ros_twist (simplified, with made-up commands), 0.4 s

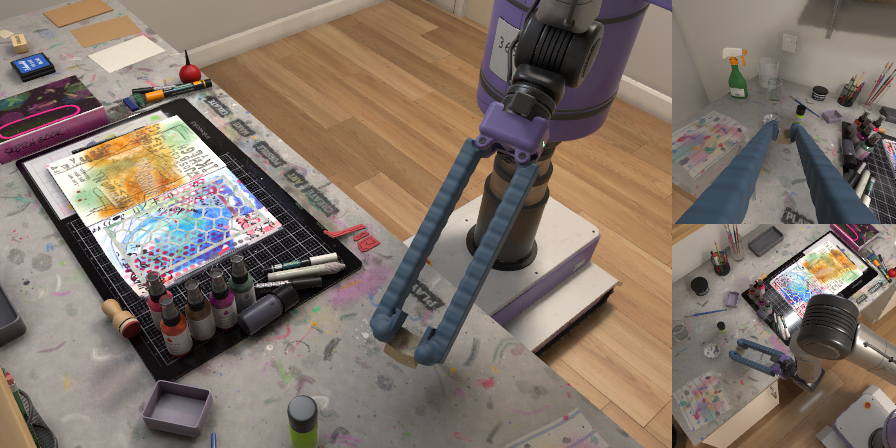R 758 362 872, 78 24 -59, 30 -95 1, 33. Camera 1107 657 1506, -44 -56 -70, -79 61 0

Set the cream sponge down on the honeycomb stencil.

twist: {linear: {x: 0.013, y: -0.236, z: 0.021}, angular: {x: -0.08, y: 0.05, z: -0.11}}
gripper: {position: 0.032}
